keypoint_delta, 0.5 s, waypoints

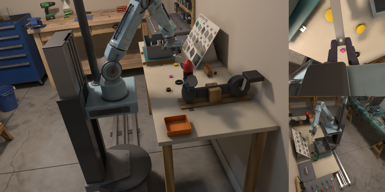R 130 610 1504, 18 98 3, 91 -16 -38, 18. Base. Camera 1539, -6 52 85, 99 11 0

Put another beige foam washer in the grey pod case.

R572479510472496500440508540 B500500500
